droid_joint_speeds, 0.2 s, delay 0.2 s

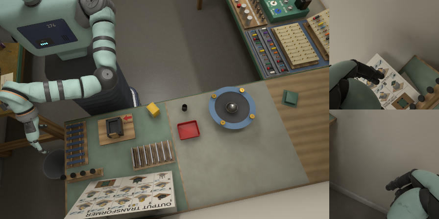R joints 14 104 -35 117 78 -45 72, 387 -449 242, -5 12 -99, 96 -27 -8, 61, tips 13 -11 103, 13 89 104, 5 36 62. L joints 77 14 -47 89 84 -132 116, 496 -59 373, 0 0 -100, -100 0 0, 81, tips 13 10 103, 18 -89 104, 3 -89 105. Torso joints 382. Base. Camera 776 393 1097, -38 1 -93, 20 98 -7

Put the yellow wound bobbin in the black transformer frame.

[0.85, -1.18, -0.72, -0.31, -0.26, -1.08, 0.59, 0.25, 0.000, 0.000, 0.000, 0.000, 0.000, 0.000, 0.000, 0.000, 0.000, -0.02, 0.00, -0.01, 0.02, -0.01, 0.00, 0.01, 0.00, 0.000, 0.000, 0.000, 0.000, 0.000, 0.000, 0.000, 0.000, 0.000, 0.007, 0.000, 0.000, 0.00]
